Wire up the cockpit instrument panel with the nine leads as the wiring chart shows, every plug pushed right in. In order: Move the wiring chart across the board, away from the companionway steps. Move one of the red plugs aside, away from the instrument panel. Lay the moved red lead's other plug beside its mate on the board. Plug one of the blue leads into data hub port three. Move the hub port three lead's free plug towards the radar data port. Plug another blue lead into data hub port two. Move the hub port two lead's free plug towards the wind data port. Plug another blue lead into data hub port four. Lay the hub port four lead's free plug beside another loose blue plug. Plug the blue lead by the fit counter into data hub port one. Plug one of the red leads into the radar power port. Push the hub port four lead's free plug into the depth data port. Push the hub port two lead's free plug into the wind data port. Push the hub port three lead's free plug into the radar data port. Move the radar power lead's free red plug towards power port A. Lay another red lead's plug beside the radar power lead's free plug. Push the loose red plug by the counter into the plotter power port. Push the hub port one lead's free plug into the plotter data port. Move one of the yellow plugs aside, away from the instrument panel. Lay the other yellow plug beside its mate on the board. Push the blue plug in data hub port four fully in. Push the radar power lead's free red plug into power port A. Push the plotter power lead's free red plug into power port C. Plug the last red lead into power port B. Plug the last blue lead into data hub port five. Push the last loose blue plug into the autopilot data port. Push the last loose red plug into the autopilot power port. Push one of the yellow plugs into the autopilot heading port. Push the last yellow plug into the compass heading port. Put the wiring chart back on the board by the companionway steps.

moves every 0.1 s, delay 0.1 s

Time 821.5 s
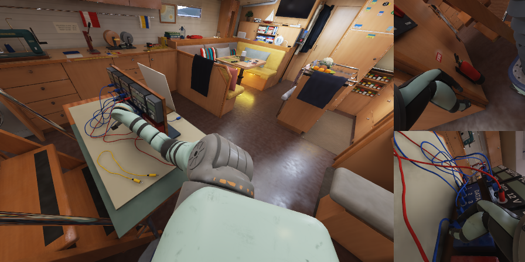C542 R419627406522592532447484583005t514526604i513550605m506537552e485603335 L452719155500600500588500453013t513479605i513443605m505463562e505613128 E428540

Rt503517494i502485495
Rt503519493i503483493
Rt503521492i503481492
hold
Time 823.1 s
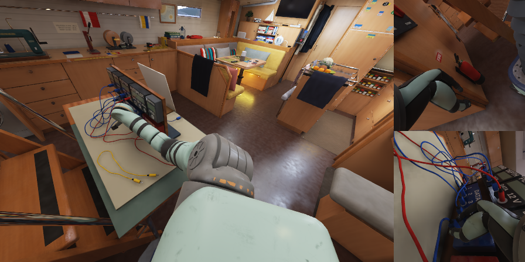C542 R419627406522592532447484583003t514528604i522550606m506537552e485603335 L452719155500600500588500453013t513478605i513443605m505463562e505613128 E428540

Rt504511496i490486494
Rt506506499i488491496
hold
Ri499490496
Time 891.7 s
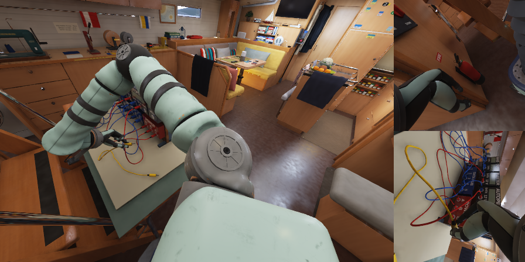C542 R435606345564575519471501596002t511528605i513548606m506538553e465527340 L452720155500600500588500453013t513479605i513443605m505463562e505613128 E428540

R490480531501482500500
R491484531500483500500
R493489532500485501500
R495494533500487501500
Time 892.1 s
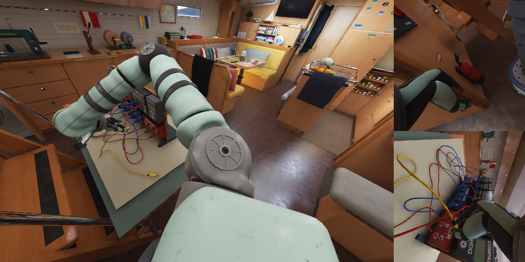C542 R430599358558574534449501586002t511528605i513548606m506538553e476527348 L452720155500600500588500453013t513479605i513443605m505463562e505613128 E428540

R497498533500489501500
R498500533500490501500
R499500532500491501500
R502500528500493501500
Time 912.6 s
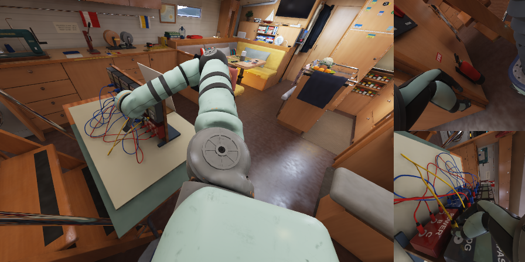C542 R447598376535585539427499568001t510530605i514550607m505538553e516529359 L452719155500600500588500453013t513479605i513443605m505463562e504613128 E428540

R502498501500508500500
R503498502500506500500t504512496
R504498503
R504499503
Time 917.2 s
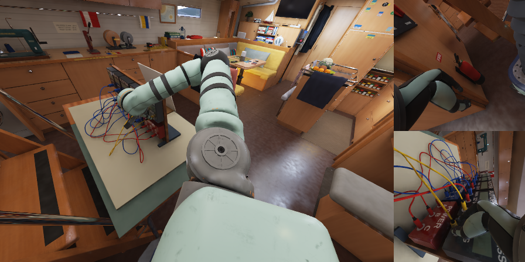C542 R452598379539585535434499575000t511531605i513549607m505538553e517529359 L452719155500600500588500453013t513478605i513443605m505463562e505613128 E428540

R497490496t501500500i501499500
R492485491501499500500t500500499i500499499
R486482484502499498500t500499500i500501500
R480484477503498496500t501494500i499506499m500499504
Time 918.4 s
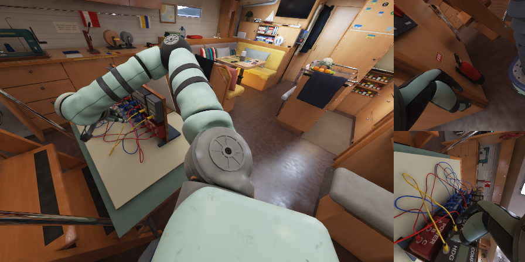C542 R431586359547574548429500570013t512521605i512558606m505537560e489522352 L452719155500600500588500453013t513479605i513443605m505463562e505612128 E428540

hold
R501498500m500500501
R501494499e501497500 L500495500e500497500
R501488499e502492500 L500489500e501491500
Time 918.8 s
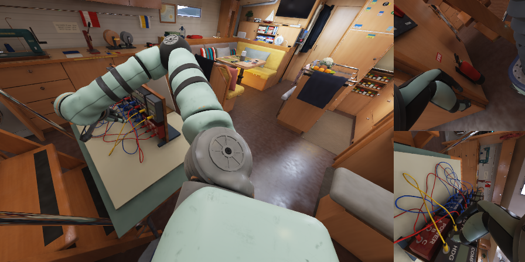C542 R431586358547574548429500570013t512521605i512558606m505537562e488522352 L452719155500600500588500453013t513479605i513443605m505463562e505612128 E428540

R502482500501500501500e502486499 L500484500e500486500
R502477500e503482499 L500479500e501482499
R502474499e503480498 L500474500e503478497
R501475499e503480498 L500474500e503478497
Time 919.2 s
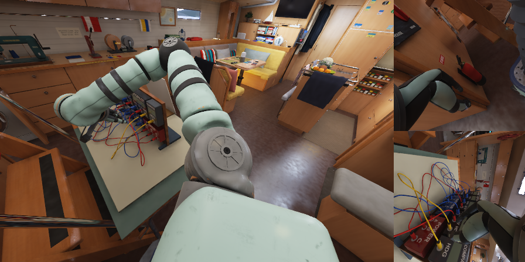C541 R429585359546574548429499570013t512521605i512558606m506537562e487523353 L449719156500600500589500454013t513479605i513443605m505463562e503613128 E428540

R501478500e502481499 L501478499e502480499
R501480500e502481499 L501480499e501481500
R500479500e501481499 L500479500e500481500
R500479499e501481499 L500479500e500480500
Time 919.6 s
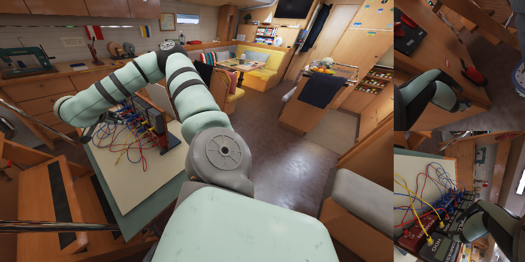C541 R426585360546574548429499570013t512521605i512558606m506537562e485523353 L446718157500600500589500454013t513479605i513443605m505463562e501612128 E428540

R501479499e501481499 L501479499e500480500
R500478500e501480499 L501478500e501479499
R500479500e501480499 L501478500e501480500
R501479500e501481499 L501479500e501480500
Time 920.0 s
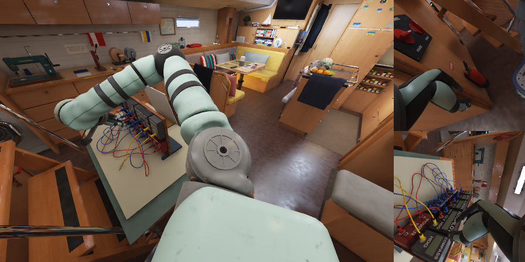C541 R423585361546574548429499570013t512521605i512558606m506537562e482525353 L443719158500600500589500454013t513479605i513443605m505463562e498614129 E428540

R500480500e501482500 L501481500e500481501
R500481500e500483500 L501481499e500481501
R500480500e500482500 L501479500e500480500
R500482500e500483500 L501481500e499481501
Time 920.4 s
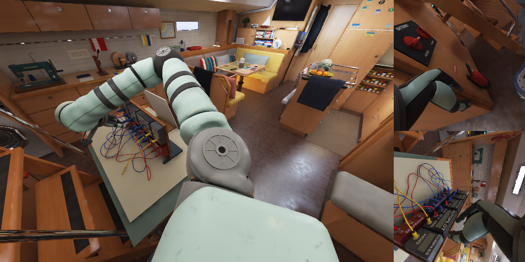C540 R421586362546574548429499570013t512521605i512558606m506537562e481526353 L442719159500600500589500454013t513479605i513443605m505463562e497614129 E428540

R501487499e499485501 L501486500e496484504
R501493499 L500493500
R500497500499500499500
hold
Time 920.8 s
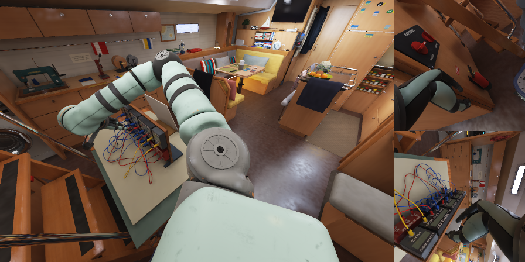C540 R420589362546574548428499570013t512521605i512558606m506537562e480528354 L441721159500600500589500453013t513479605i513443605m505463562e495616131 E428540

hold
hold
hold
B499498500
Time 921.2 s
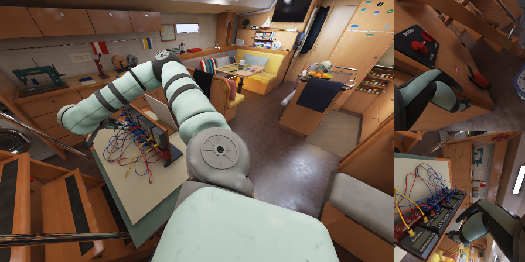C540 R420588362547574548429501570013t512521605i512558606m506537562e480527354 L441721159500600500589500454013t513479605i513443605m505463562e495615131 E428540

B496495501
B492490503
B487484504
B483478505
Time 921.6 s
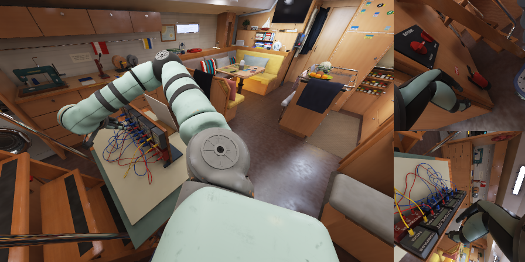C540 R421588362547574548429501570013t512521605i512558606m506537562e481527355 L442721159500600500589500454013t513479605i513443605m505463562e497615131 E428540

R506499503500500501500 B479473507
B476468508
B472464509
B469460510
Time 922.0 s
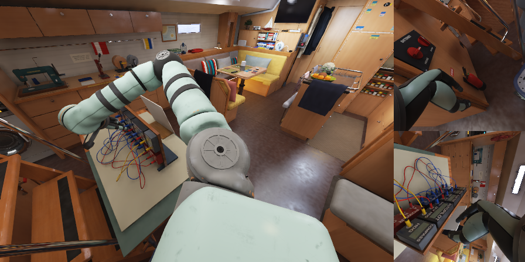C540 R421588362547574548429500570013t512521605i512558606m506537562e481527354 L442721159500600500589500454013t513479605i513443605m505463562e496615131 E428540

L501498500 B467456511
R502498501 B464453512
B462450513
B460447513
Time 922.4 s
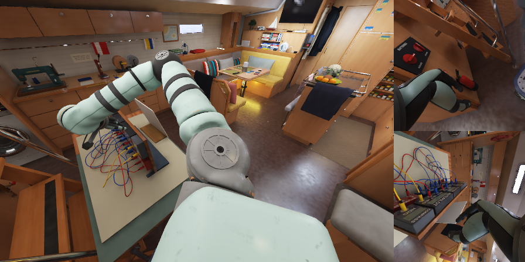C540 R421588362547574548429500570013t512521605i512558606m506537562e481527354 L442721159500600500589500454013t513478605i513443605m505463562e496615131 E428540

B458446513
B458445514
B457443515
B457443514
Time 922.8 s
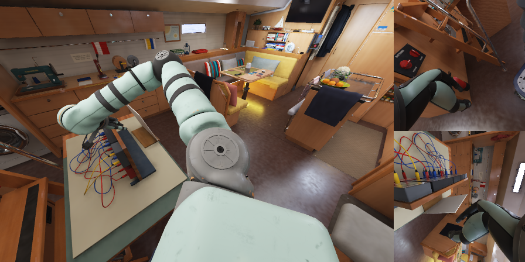C540 R420588362547574548429500570013t512521605i512558606m506537562e480527354 L441721159500600500589500454013t513479605i513443605m505463562e495615131 E428540

B457444514
B458445514
B459446514
B460448513
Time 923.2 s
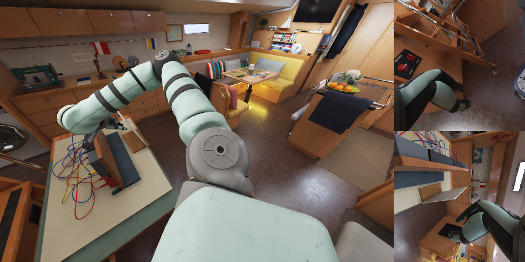C540 R420588362547574548429500570013t512521605i512558606m506537562e479527354 L441721159500600500589500454013t513479605i513443605m505463562e495615130 E428540

B462450512
B464453512
B467457511
B470461510
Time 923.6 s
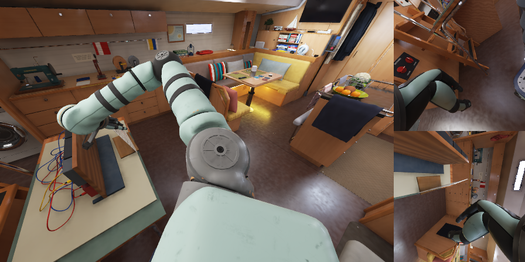C540 R420588362547574548429500570013t512521605i512558606m506537562e479527353 L441721159500600500589500454013t513479605i513443605m505463562e495615130 E428540

B473464509
B476469508
B480474506
B484479505
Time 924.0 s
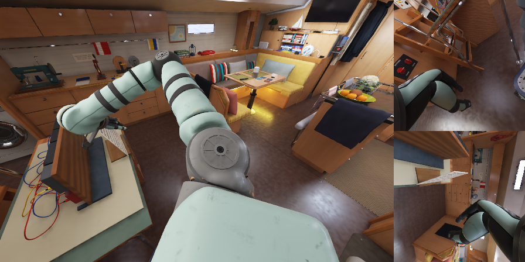C540 R420588362547574548429500570013t512521605i512558606m506537562e480527354 L441721158500600500589500454013t513479605i513443605m505463562e497615131 E428540

B488484504
B492490503
B496495501
B499496502
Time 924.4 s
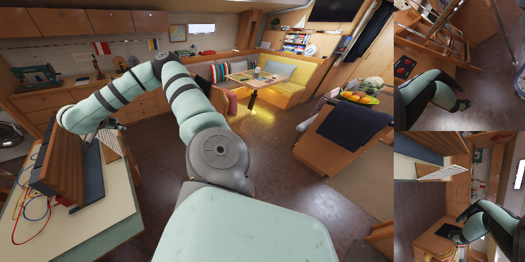C540 R420588361547575548428500570013t512521605i512558606m506537562e478527353 L440720158500600500589500454013t513479605i513443605m505463562e494615129 E428540

B500489507
B499479513
B499470519
B499461525
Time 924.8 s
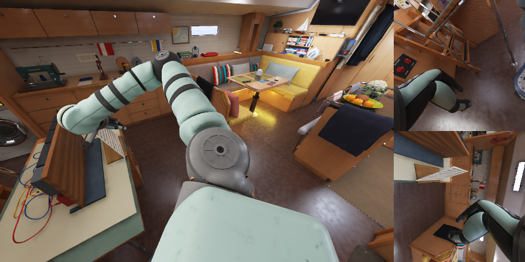C540 R421588363547574548428500570013t512521605i512558606m506537562e482528357 L442722161500600501589500453013t513479605i513443605m505463562e497615134 E428540

B499452531
B499445535
B499440537
B500436540
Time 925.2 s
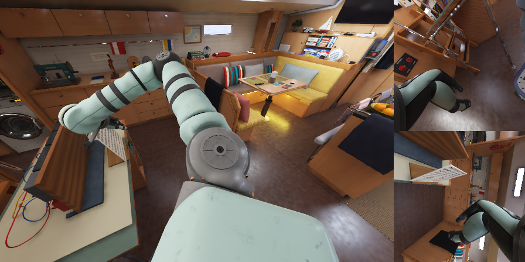C540 R421588363547574548429500570013t512521605i512558606m506537562e479528358 L441721160500600500589500454013t513479605i513443605m505463562e498615135 E428540

B500434542
B499433542
B499433542
B499436540
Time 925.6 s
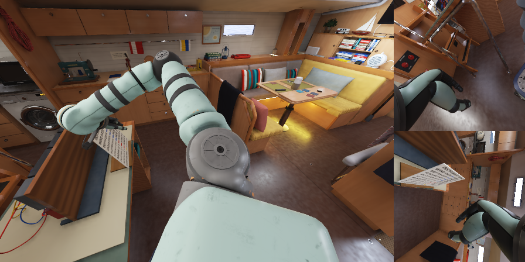C540 R420588362547574548428500570013t512521605i512558606m506537562e480527354 L441721159500600500589500454013t513479605i513443605m505463562e496615131 E428540

B499440538
B500445535
B500452530
B499461525
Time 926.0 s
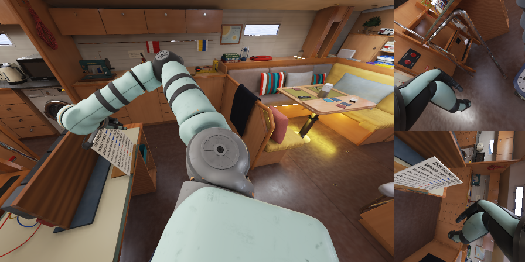C540 R420588362547575548429500570013t512521605i512558606m506537562e478527355 L441720158500600500589500454013t513479605i513443605m505463562e497615132 E428540

B499469519
B499478513
B499489507
B500494506
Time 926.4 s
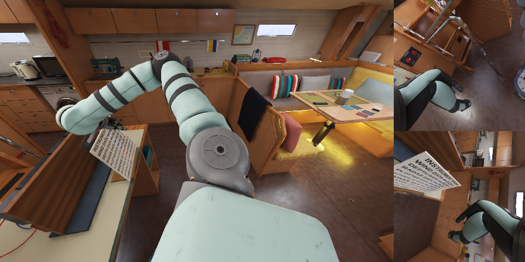C541 R420588361547575548429500570013t512521605i512558606m506537562e479527352 L441720157500600500589500454013t513479605i513443605m505463562e495615128 E428540

B503488513
B506476526
B509465539
B512454550
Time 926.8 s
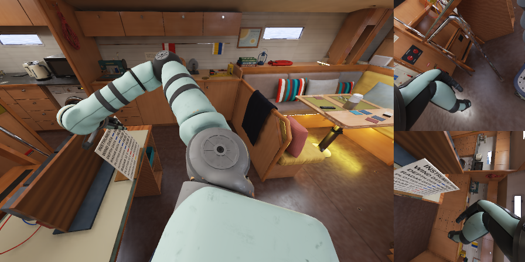C540 R420587363547574549428499570013t512521605i512558606m506537562e480528358 L441722161500600501589501454013t513479605i513443605m505463562e496615135 E428540

B514446559
B516442564
B516441565
B516442564
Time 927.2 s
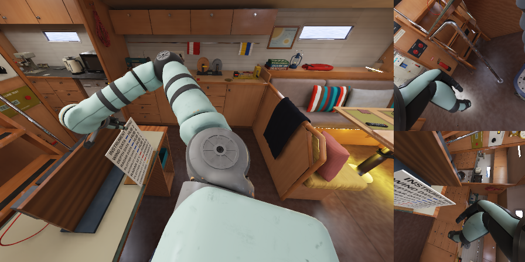C540 R420588362547575547429500570013t512521605i512558606m506537562e479528353 L441720159500600500589500454013t513478605i513443605m505463562e494615130 E428540

B515447559
B512454551
B509463540
B506474527
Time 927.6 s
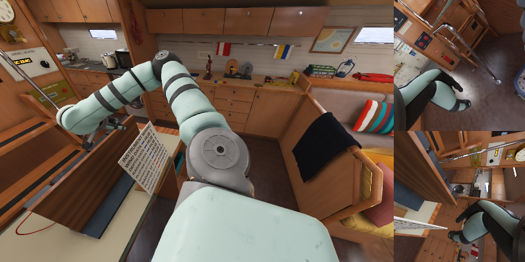C541 R420588361547574548429500570013t512521605i512558606m506537562e480527352 L441721158500600500589500454013t513479605i513443605m505463562e495615129 E428540

B503488513
hold
hold
hold
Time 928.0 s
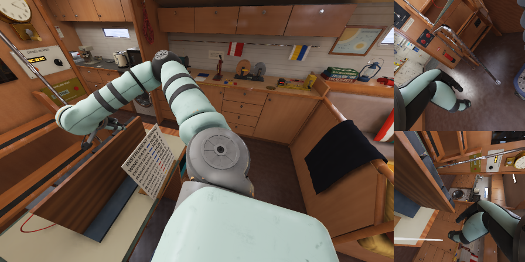C541 R420588360547575547429500570013t512521605i512558606m506537562e479527351 L441720157500600500589500454013t513479605i513443605m505463562e495615128 E428540

hold
hold
hold
hold
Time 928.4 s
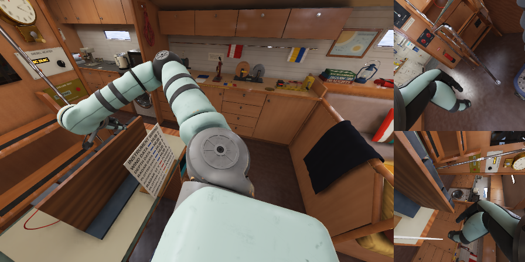C540 R420588362547574548429500570013t512521605i512558606m506537562e480527355 L441721160500600501589500454013t513479605i513443605m505463562e496615132 E428540

hold
hold
hold
E512502
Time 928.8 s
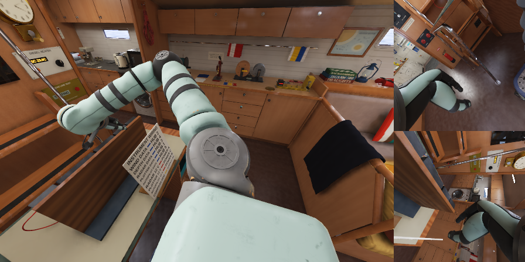C540 R420588362547574548429500570013t512521605i512558606m506537562e480527353 L441721159500600500589500454013t513479605i513443605m505463562e496615130 E428540

E539506
E572511
E596515
E602516
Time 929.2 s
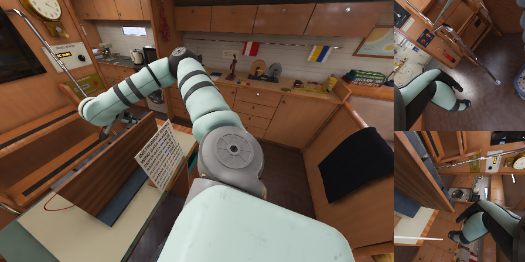C542 R439588372553574541439500579013t512521605i512558606m506537562e497527356 L432720168500600500581500442013t513479605i513443605m505463562e482615132 E435541

E587513
E556508
hold
hold
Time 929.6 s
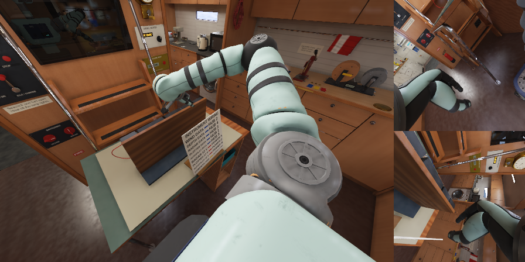C545 R494587385564574520471500596013t512521605i512558606m506537562e542526349 L415719196500600500555500417013t513479605i513443605m505463562e449614146 E456545

hold
hold
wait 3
Rt500497501i500504501m500500504
Rt500487501i500515501m499504519
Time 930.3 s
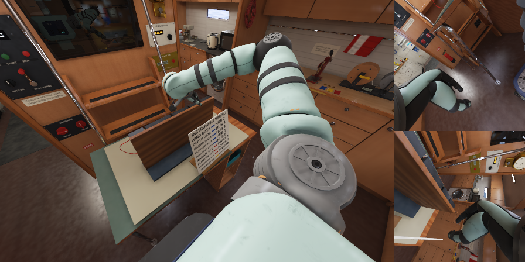C545 R504586385565574516477500597013t512521605i512558606m506537562e550526346 L413719202500600500550500414013t513479605i513443605m505463562e444613149 E460545

Rt500476500i502524500m497524537
Rt500473498i504525498m497544538
Rt500479497i505518497m498544523
Rm501532507
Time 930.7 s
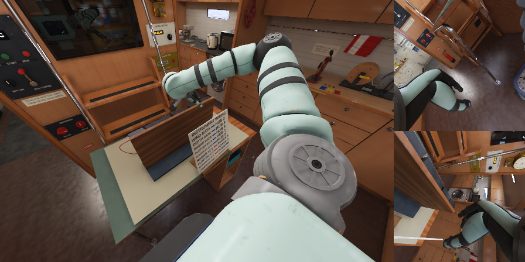C545 R504586385565574516477500597054t512501605i514580606m502555598e550526346 L413719202500600500550500414013t513478605i513443605m505463562e444613149 E460545

Rm501517500
hold
hold
hold
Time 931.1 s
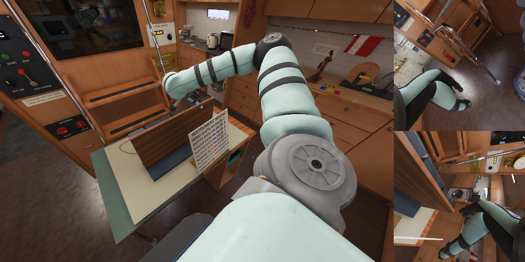C545 R504586385565574516477500597081t512490603i517587605m503589605e550526346 L413719202500600500550500414013t513479605i513443605m505463562e444613149 E460545

hold
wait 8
R505502498499496502500t500510502i500495501m500495500
R510507496498491505500t500516502i500489501m500489500
R518514493496484509500t500516501i500489500m500488500
